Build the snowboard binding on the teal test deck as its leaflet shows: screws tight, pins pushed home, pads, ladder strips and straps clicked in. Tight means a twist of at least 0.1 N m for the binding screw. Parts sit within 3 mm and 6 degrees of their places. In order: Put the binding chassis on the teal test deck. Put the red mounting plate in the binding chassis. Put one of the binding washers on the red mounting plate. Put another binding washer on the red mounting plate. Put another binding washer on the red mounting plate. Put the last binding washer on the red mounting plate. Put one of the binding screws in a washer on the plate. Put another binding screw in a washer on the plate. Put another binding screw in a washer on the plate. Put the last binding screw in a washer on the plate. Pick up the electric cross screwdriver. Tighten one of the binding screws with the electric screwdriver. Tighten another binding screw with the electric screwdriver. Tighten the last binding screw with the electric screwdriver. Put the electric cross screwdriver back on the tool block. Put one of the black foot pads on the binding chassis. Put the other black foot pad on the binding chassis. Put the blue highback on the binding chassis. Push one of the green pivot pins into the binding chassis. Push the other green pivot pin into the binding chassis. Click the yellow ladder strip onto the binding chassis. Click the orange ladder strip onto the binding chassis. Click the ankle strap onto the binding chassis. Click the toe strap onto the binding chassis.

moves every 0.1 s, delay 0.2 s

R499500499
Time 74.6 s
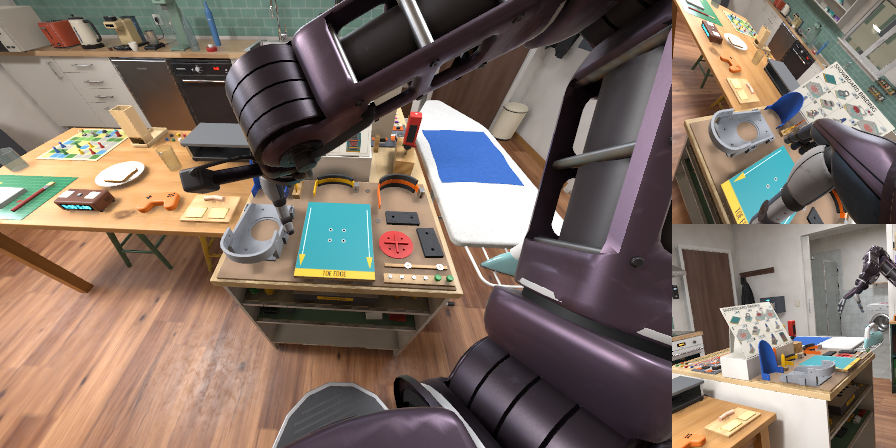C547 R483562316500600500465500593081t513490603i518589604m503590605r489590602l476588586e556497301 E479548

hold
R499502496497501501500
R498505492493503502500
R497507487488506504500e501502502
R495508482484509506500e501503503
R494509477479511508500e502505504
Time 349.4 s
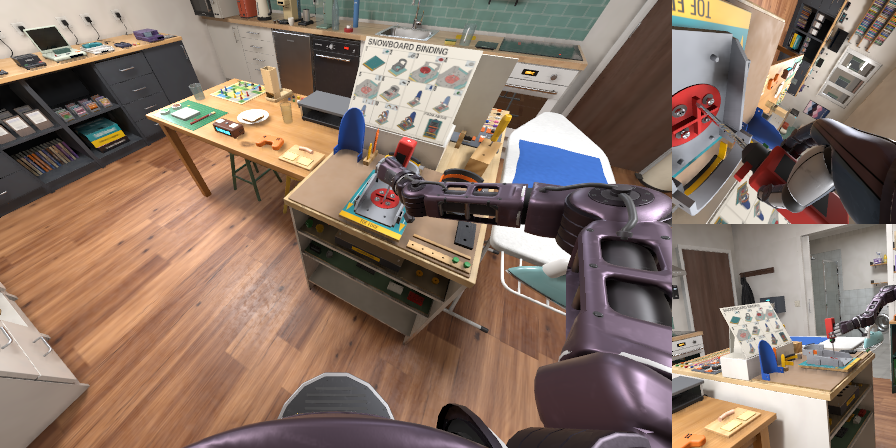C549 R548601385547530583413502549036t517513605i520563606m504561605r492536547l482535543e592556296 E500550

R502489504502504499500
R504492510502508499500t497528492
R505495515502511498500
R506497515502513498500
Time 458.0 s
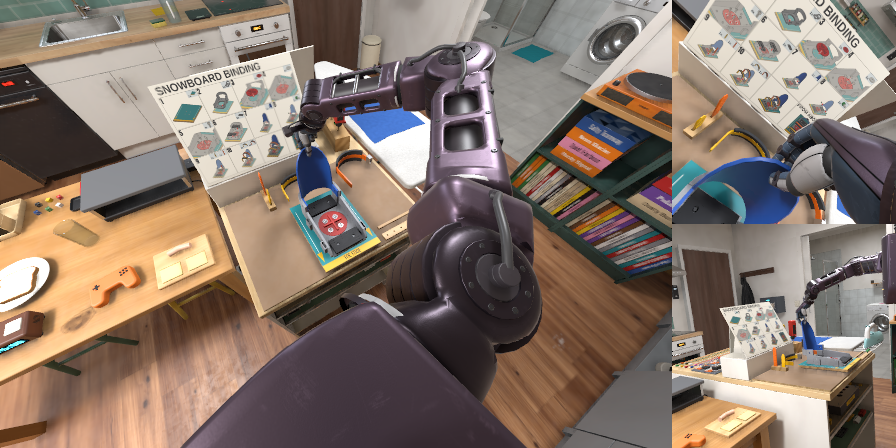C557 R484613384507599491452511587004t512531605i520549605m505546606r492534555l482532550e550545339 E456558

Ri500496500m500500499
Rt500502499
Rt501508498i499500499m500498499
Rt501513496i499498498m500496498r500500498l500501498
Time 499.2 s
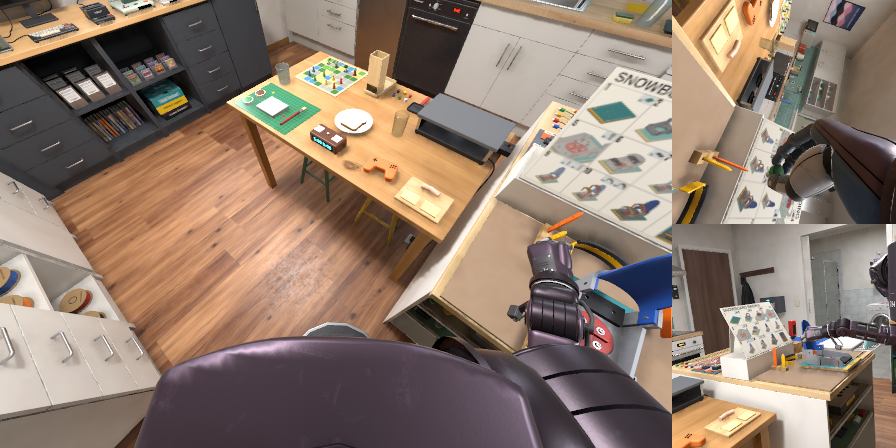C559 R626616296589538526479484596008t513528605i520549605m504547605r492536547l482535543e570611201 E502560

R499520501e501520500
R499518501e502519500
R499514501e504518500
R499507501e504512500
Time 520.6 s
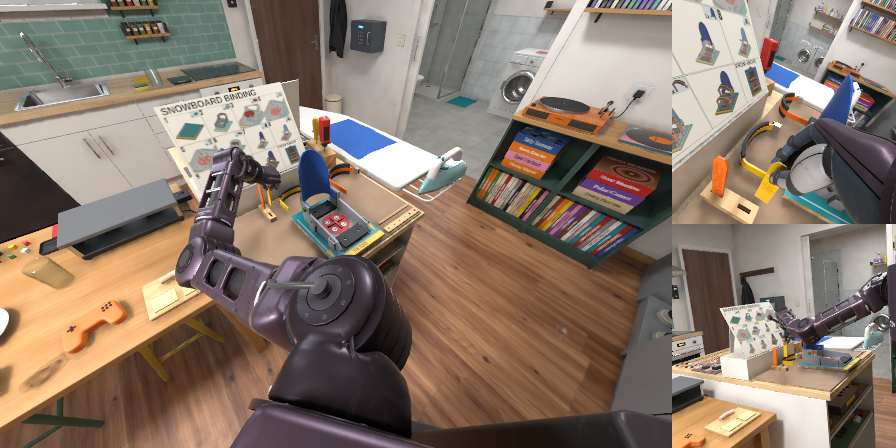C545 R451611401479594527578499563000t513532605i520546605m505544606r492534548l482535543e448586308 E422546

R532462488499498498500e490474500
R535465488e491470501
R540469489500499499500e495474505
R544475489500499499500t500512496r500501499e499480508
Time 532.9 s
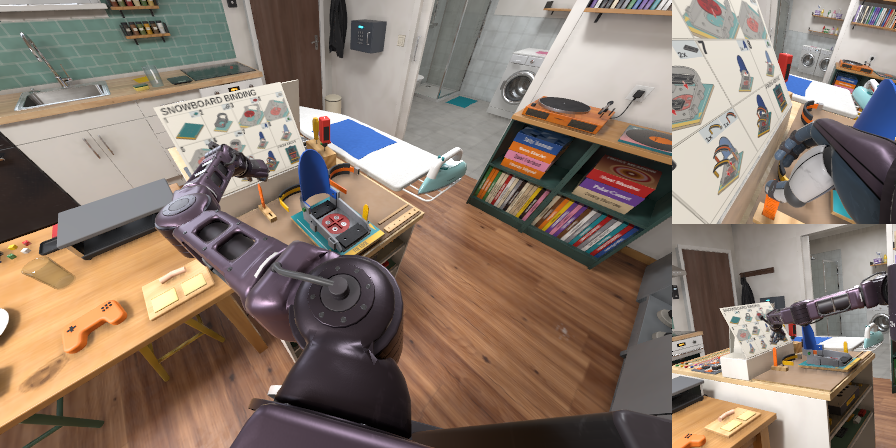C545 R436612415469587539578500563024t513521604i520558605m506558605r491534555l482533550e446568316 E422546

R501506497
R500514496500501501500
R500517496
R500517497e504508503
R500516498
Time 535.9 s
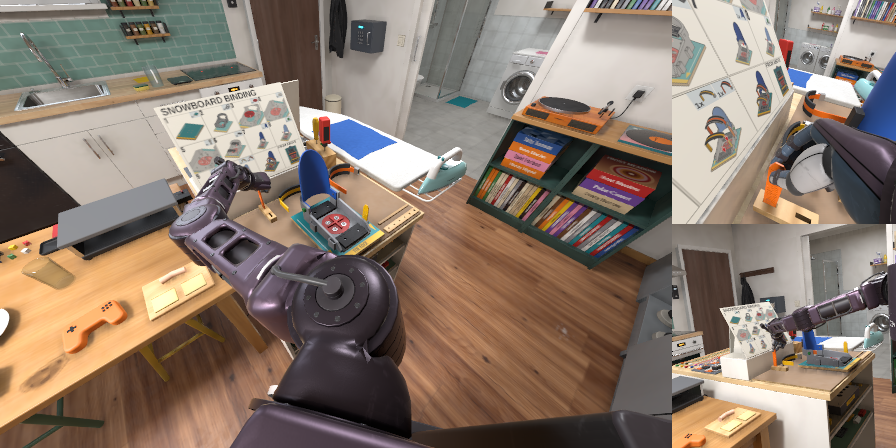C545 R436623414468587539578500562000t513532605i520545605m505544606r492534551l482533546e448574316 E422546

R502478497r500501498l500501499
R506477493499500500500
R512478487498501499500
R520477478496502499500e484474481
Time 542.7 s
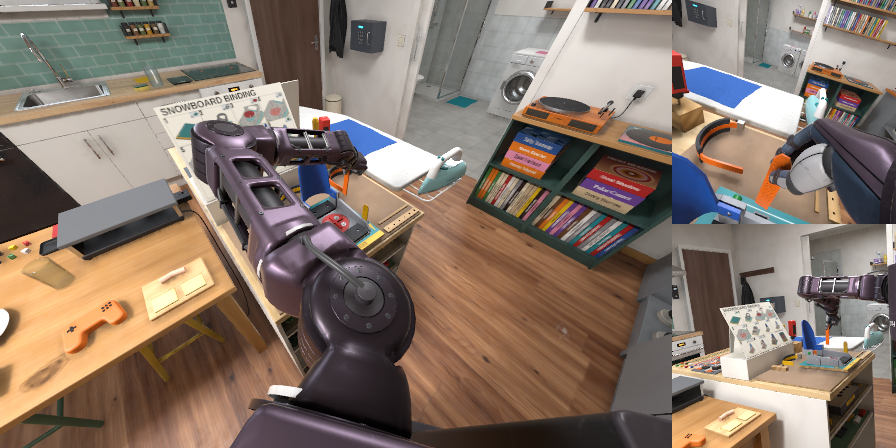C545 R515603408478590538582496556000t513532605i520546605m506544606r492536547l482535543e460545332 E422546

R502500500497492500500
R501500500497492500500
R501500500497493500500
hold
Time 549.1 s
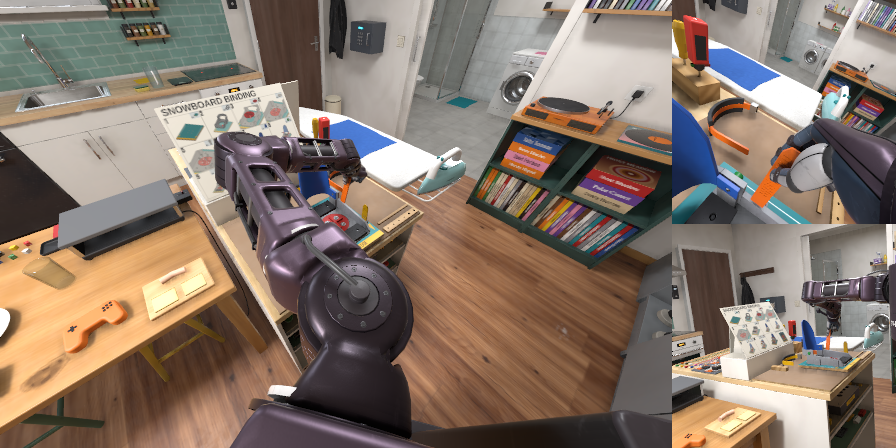C545 R515612409475594524572501570000t514534604i520547605m505545607r492536547l482535543e465551337 E422546

R497498500e501494500
R497495500
R499491500
R500487499
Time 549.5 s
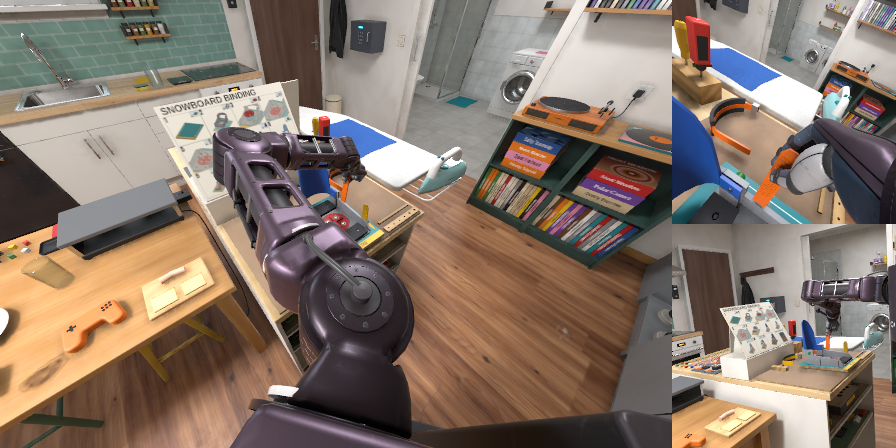C545 R514611409475594523571502570000t513534604i520547605m506545606r492536547l482535543e465549336 E422546

R501486499
R502487500
R502489500
R501493500
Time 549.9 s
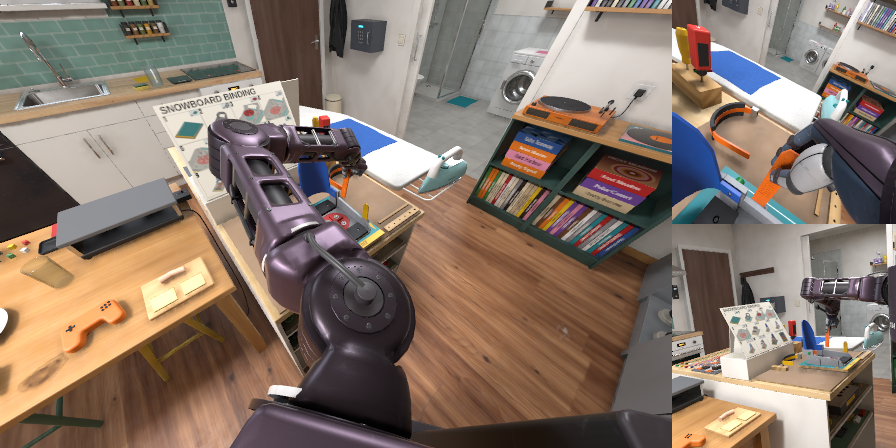C545 R514606409475594523571502570000t513534604i520547605m506545607r492536547l482535543e465546335 E422546

R500496499
hold
hold
R501505498500500499500
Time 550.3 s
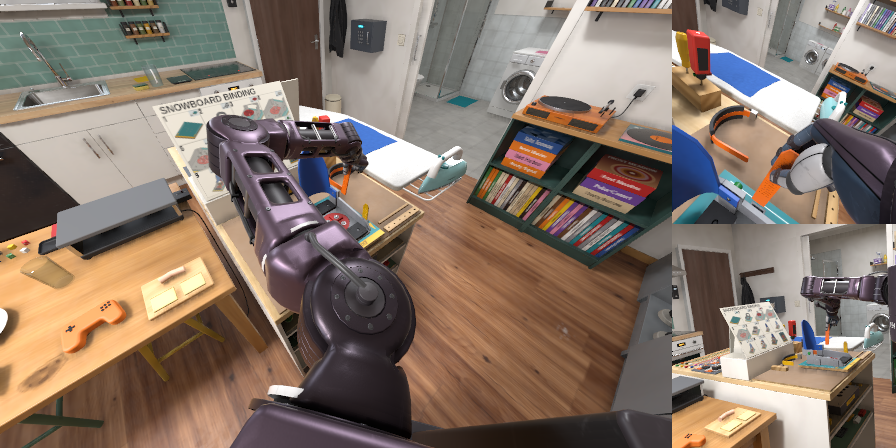C545 R515603409475594523571502570000t513534604i520547605m506545607r492536547l482535543e465545335 E422546

R501510497499500498500
R501511497499499498500
R501510497
R501509498500500499500
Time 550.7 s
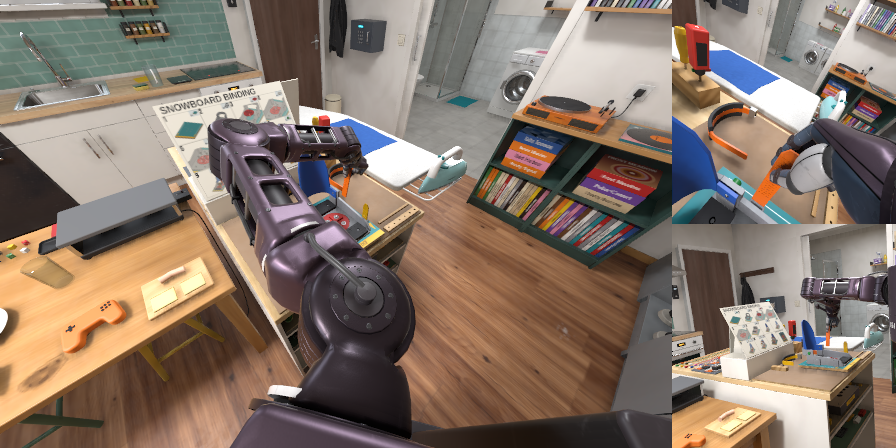C545 R515606409476595522571501570000t513534604i520547605m506545607r492536547l482535543e465546335 E422546

R500506498
R499503498
hold
R499499497
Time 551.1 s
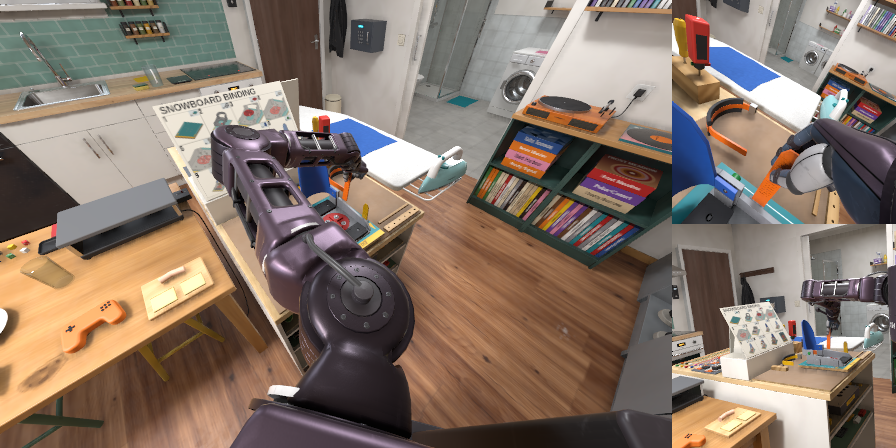C545 R515610409477595522571501570000t513534604i520547605m506545607r492536547l482535543e465548336 E422546

R498499497
R498501498
R499502498
R500504499t498510496i499494498m499492496
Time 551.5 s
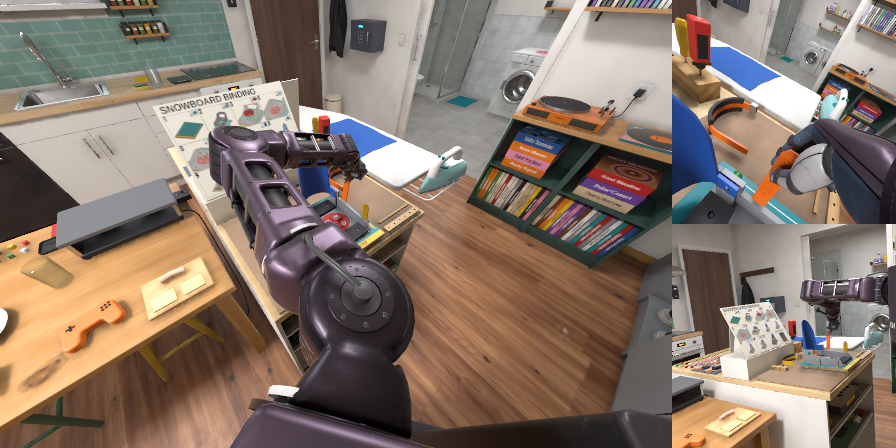C545 R514610408478595522571501570000t513534604i520547605m506545607r492536547l482535543e464549335 E422546

R501505499
R501506499
R500508500
hold
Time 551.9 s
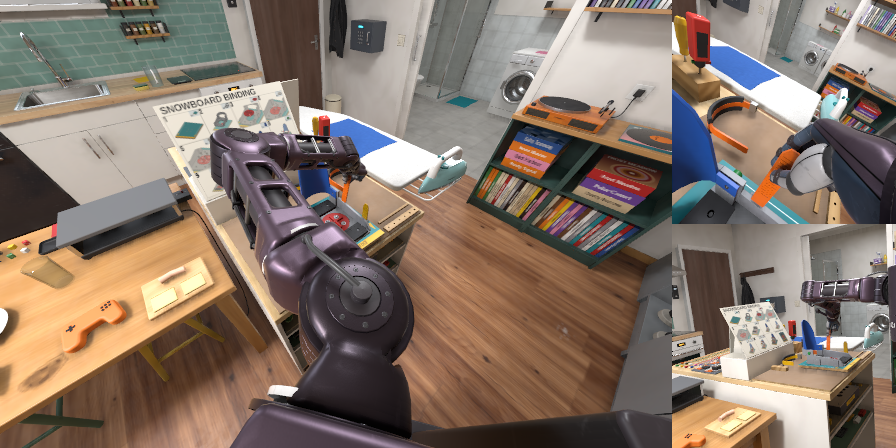C545 R515611408478595522571500570000t513533604i520546605m506545606r492536547l482535543e464549336 E422546

R497507500
hold
hold
R496503500
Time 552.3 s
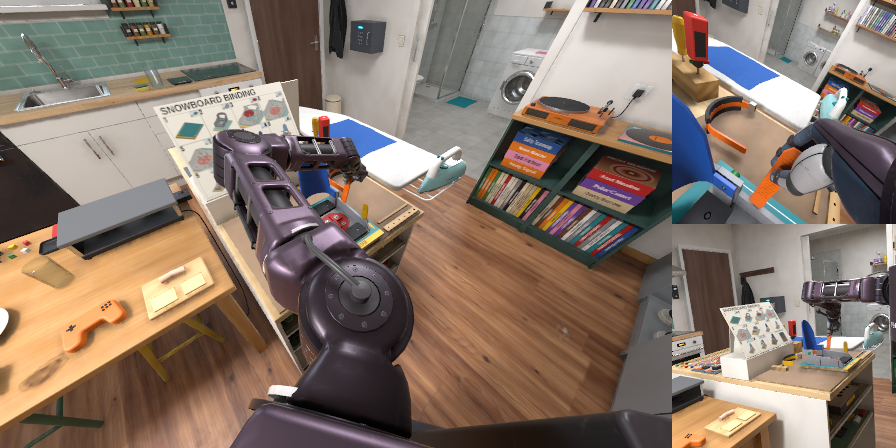C545 R515612409478595522571500570000t513534604i520547605m506545606r492536547l482535543e465550337 E422546

R496499500
R497496500
R498492500
R500488499
R502486499
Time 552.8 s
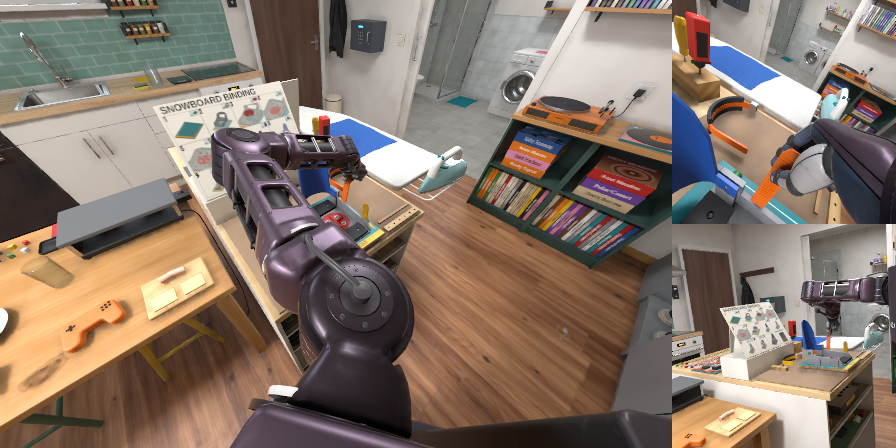C545 R515611409477595522571501570000t513533604i520546605m506545606r492536547l482535543e465549336 E422546

R502486500
R502488500
R501492500
R500497499
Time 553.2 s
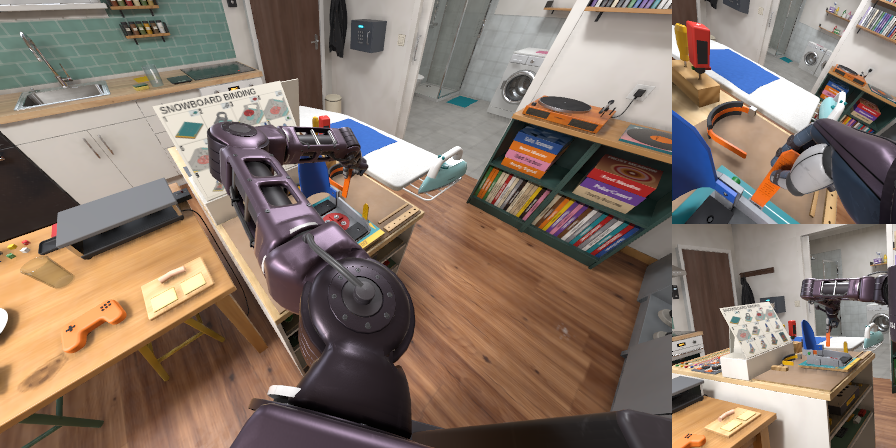C545 R515606409478595522571501570000t512533604i520546605m506545606r492536547l482535543e465547335 E422546

hold
hold
R499504498499501499500
R499509498499502499500
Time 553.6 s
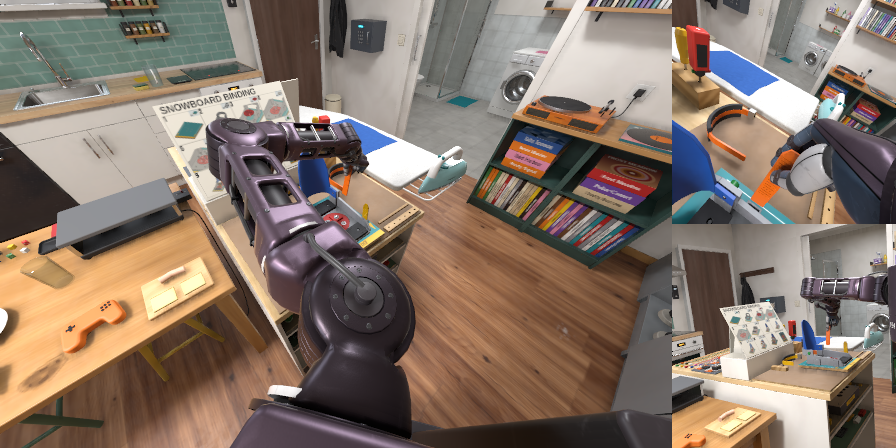C545 R515604409478595522571501570000t512533604i520546605m506545606r492536547l482535543e465546335 E422546

R498511498500502499500
R498511498500502499500
R499508498
R500505499
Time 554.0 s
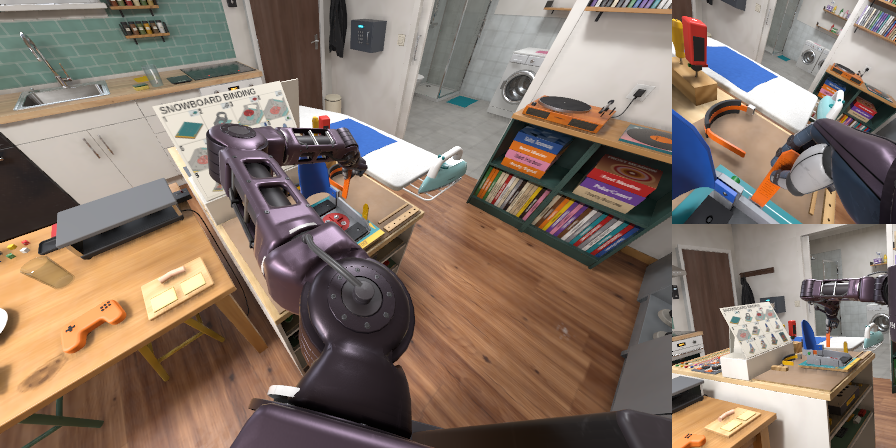C545 R515608409479595521573500569000t512533604i520546605m506545606r492536547l482535543e464548335 E422546

R500503498
R499501498t500510497m499491496
R498499497
R498499497
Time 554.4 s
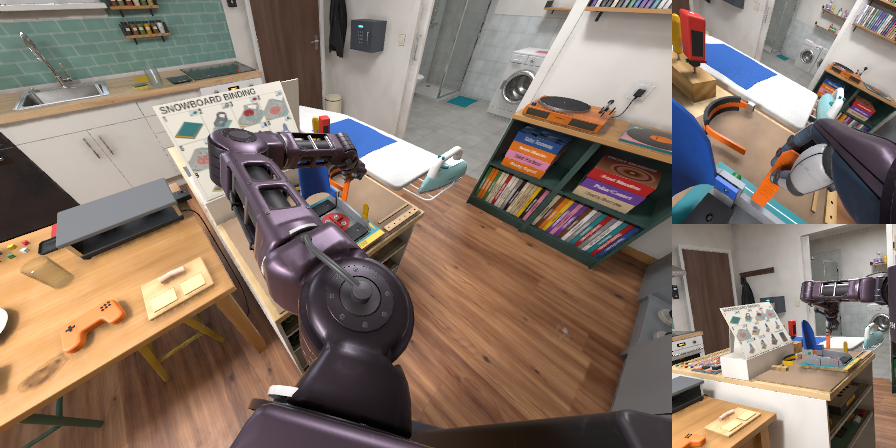C545 R515610409480596521573500568000t512533604i520546605m506545606r492536547l482535543e464549335 E422546

R499501498
R500502499
R500504499
R500505499
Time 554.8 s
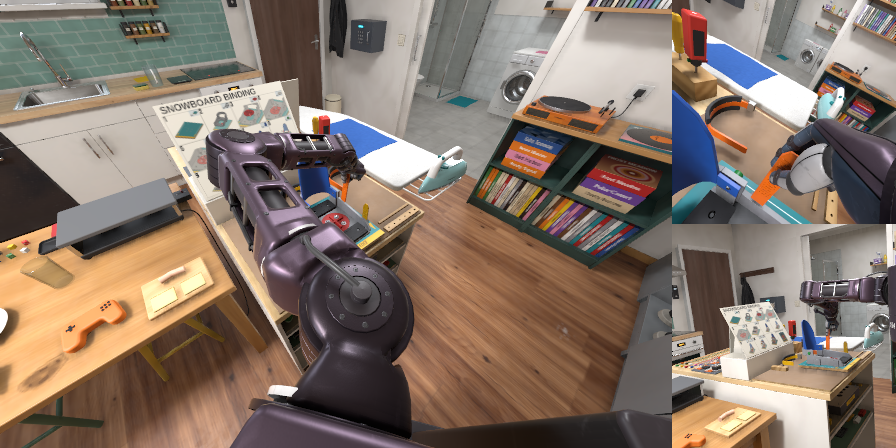C545 R514611408480596521573500568000t513532605i520546605m506544607r492536547l482535543e463549335 E422546

R500507499
R499509500500500500500
R498509500
hold
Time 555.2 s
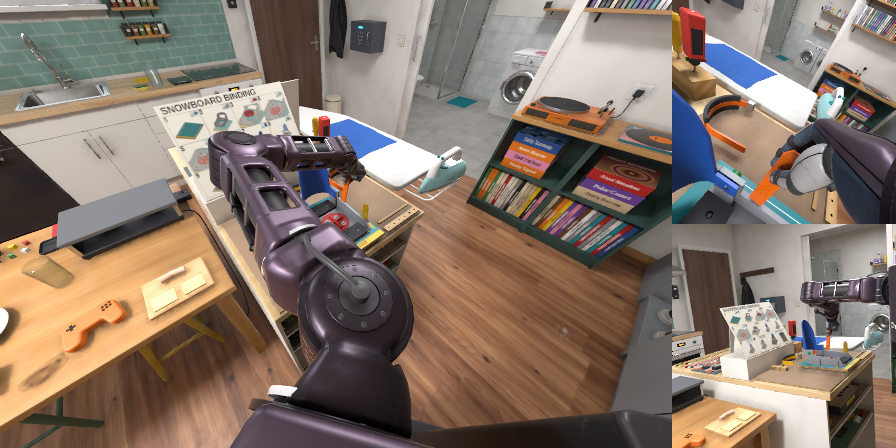C545 R515612409480596522573500568000t513533605i520546605m506544606r492536547l482535543e463550336 E422546

hold
hold
R498500500
R498496501
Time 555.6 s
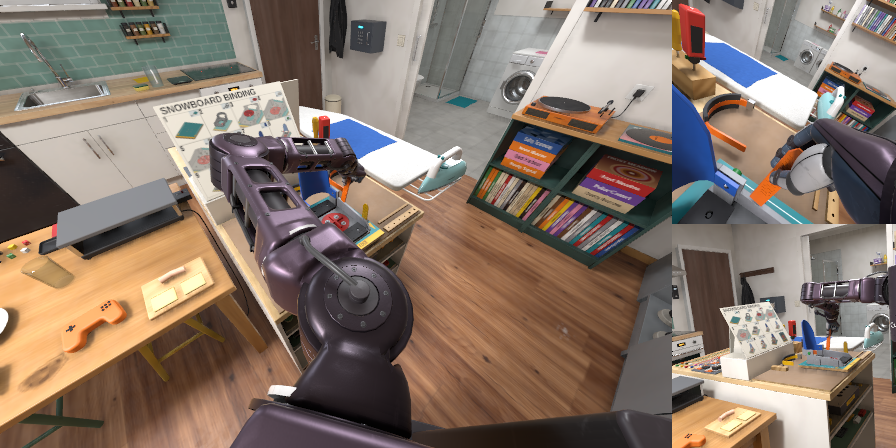C545 R514613409480596522573500568000t513532605i520546605m505543606r492536547l482535543e463551335 E422546

R498493501e501492500
R499490500
R501487498
R502486499
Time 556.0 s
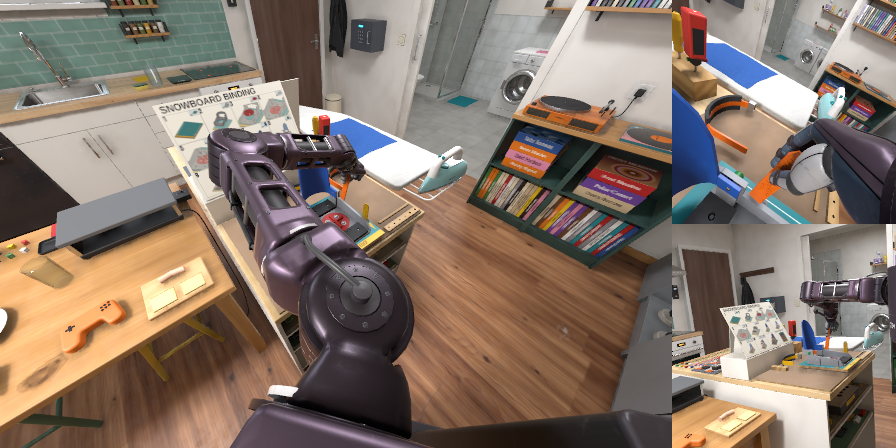C545 R514611409480596521573500568000t513532605i520546605m505543606r492536547l482535543e464549335 E422546

R502487500
R502488500
R501492500
hold
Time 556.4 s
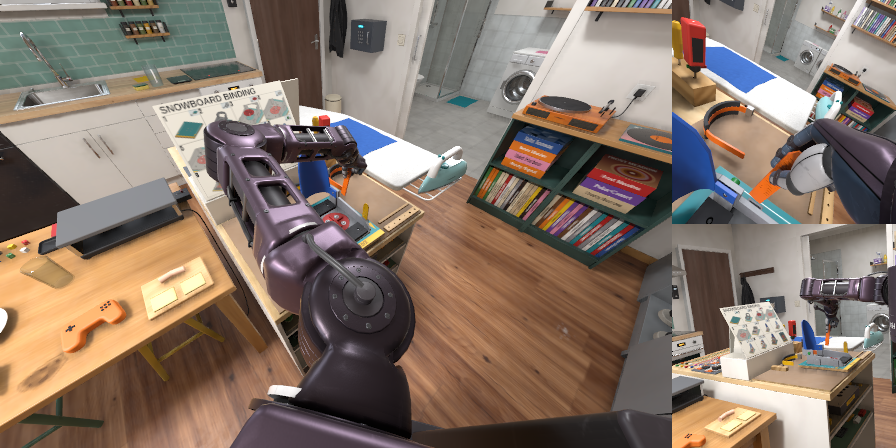C545 R515605409480596522573500568000t513532605i520546605m505543606r492536547l482535543e464546335 E422546

hold
hold
R500505499499498499500
R500510500497495498500
R501512500495493497500
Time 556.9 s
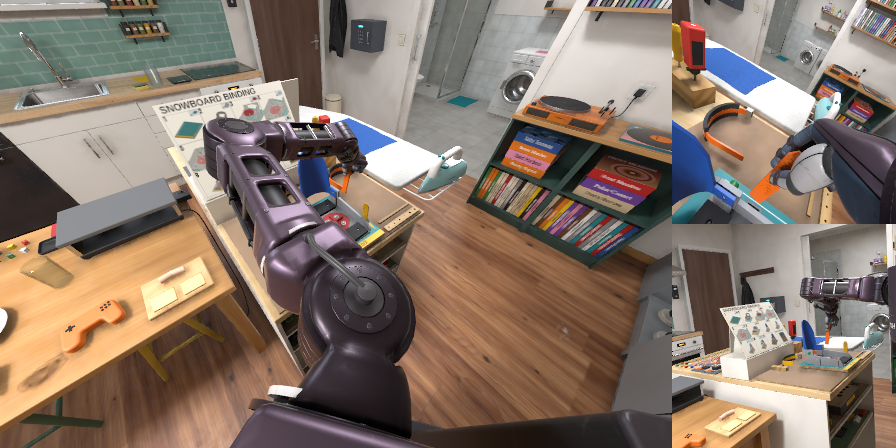C545 R515604409480596522573500568000t513532605i520546605m505543606r492536547l482535543e464545335 E422546

R501511500495493498500
R500509500497496499500t500512496m499494496
R500506499499498499500
R499503498
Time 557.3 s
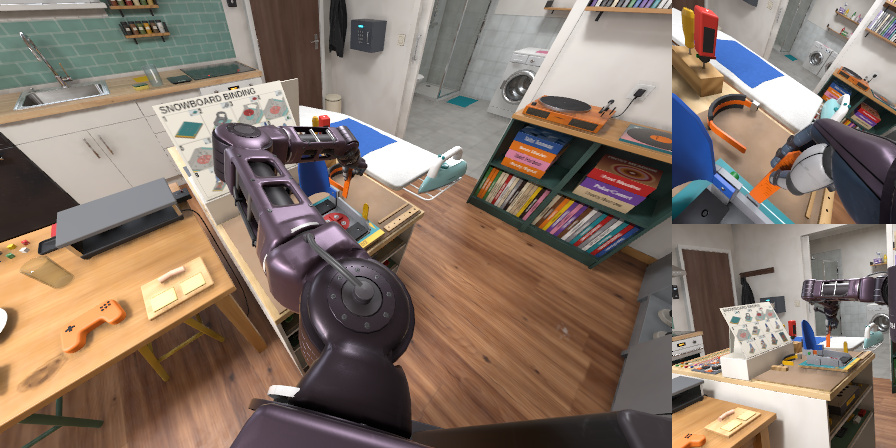C545 R515609410482597514567502574000t513532605i520546605m505543606r492536547l482535543e466548336 E422546

R499501498
R498500498
R498500497
R499501497
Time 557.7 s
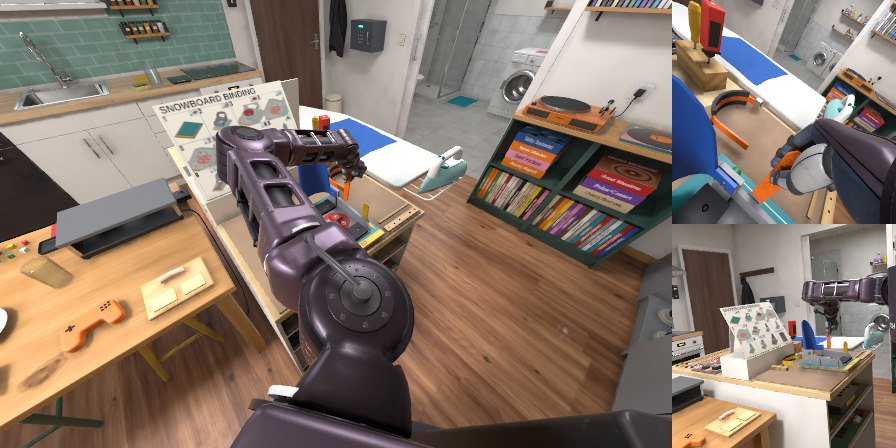C545 R515611410482598513566502575000t512532605i520546605m505544606r492536547l482535543e466549337 E422546

R500502498
R500504499
R500505499
R500506499
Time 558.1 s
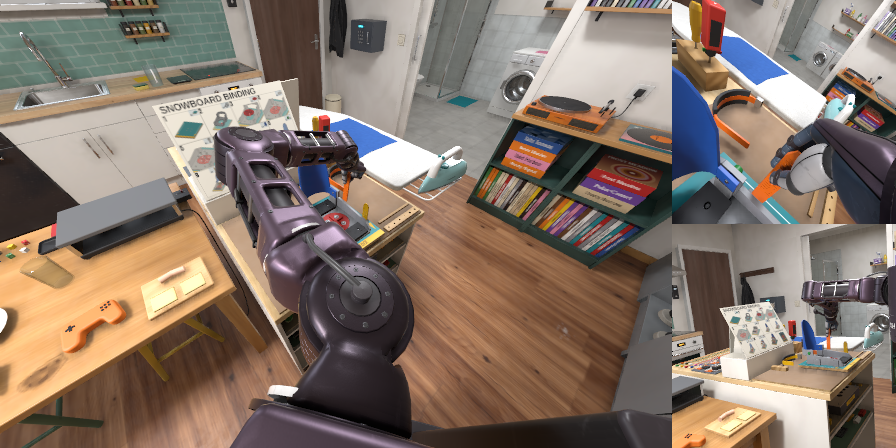C545 R514612409482598513566502575000t512532605i520546605m505544606r492536547l482535543e466549336 E422546

R500508499
R499508500
hold
Ri498494498m500495499
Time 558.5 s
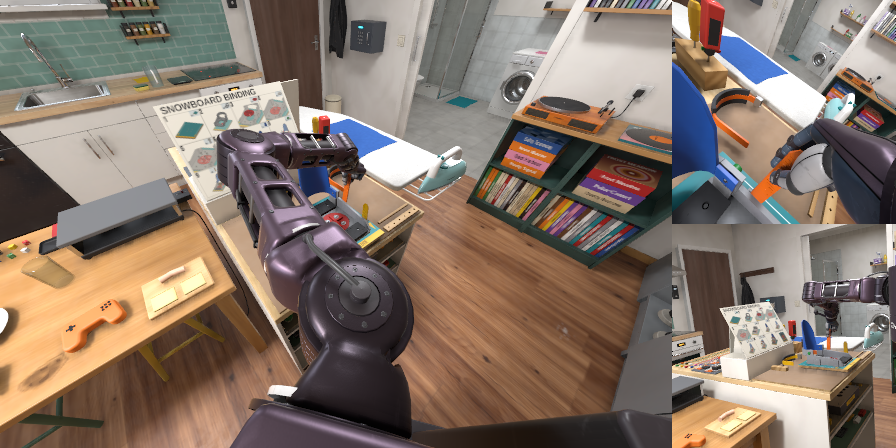C545 R515613410482598513566502575000t512533605i520546605m505543605r492536547l482535543e466551337 E422546

hold
hold
R497501500
R497498500
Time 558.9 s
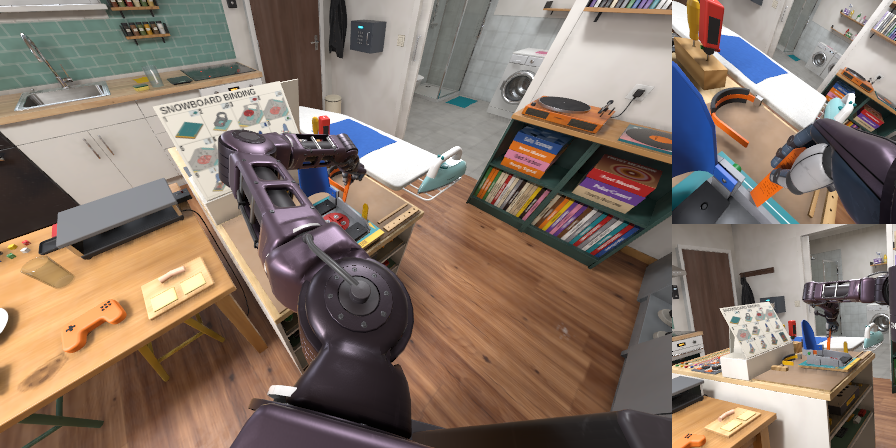C545 R515613410482598513566502575000t513534604i520546605m505543605r492536547l482535543e466551337 E422546

R498495500
R499491500499500500500
R501487500t498509497m500496498
R502486499t498507498i499494498m500497499
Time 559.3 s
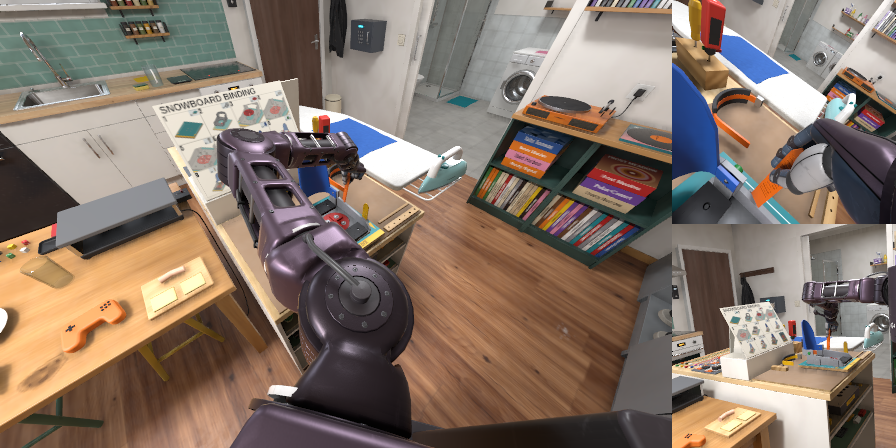C545 R514612409482598513566502575000t513533605i519546605m505543606r492536547l482535543e466550336 E422546

R502486499
R501488500t498508497l500500501
R501492500i499495498m500497498r500500501
hold
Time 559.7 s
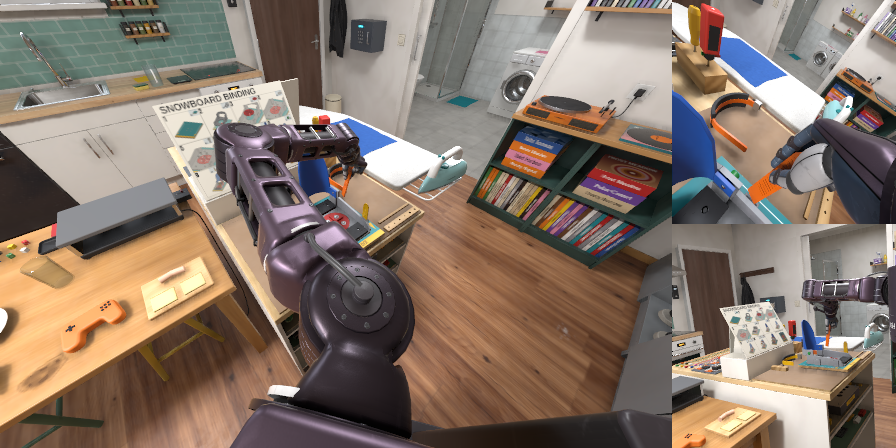C545 R515607410482598512566503575000t513533605i519546605m505543606r492536547l482535543e466548336 E422546

hold
hold
R500500499500496499500
R499500499500491499500
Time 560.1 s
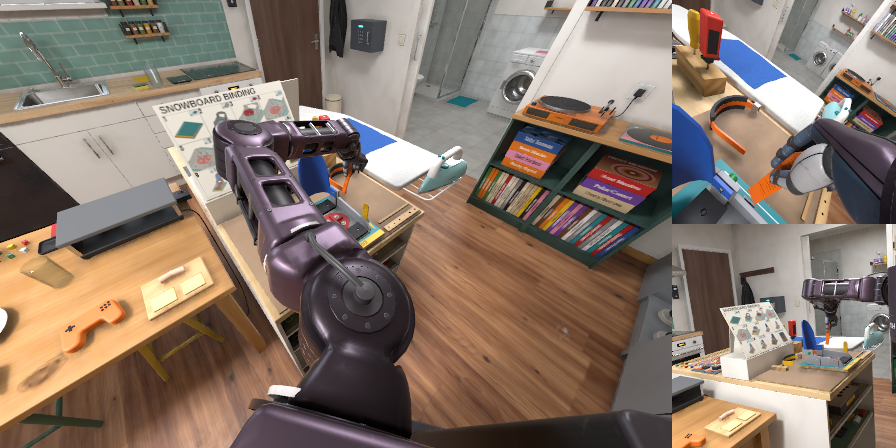C545 R515605410482598512566503575000t513533605i520546605m505543606r492536548l481535544e466547336 E422546

R499500500500489498500
R499500500500489498500e506496503
R498500499500488498500
R498500499500488498500
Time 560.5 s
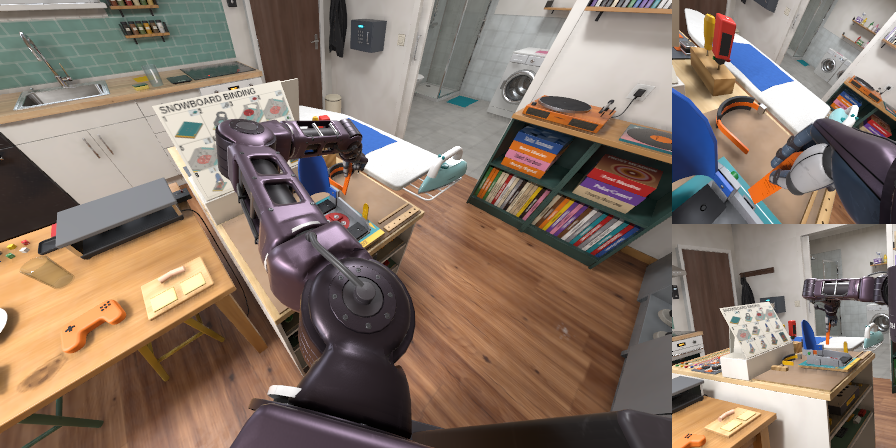C545 R515606410483598510558502582000t513533605i520546605m505543606r492536548l481535544e467547337 E422546

R499500499499489498500
R499500499499491498500
R499500499500495499500
R500500499
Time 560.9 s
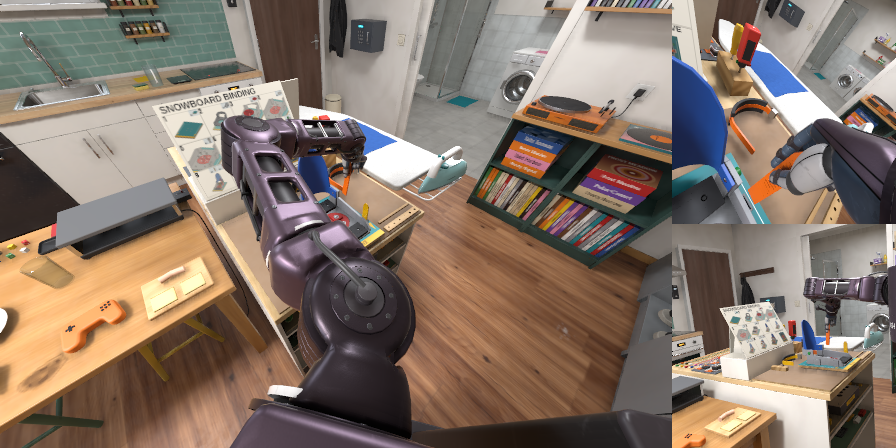C545 R514606410485599506543501590000t513533605i520546605m505543606r492536548l481535544e469546338 E422546

hold
hold
R499504499500499500500
R498508499500498500500
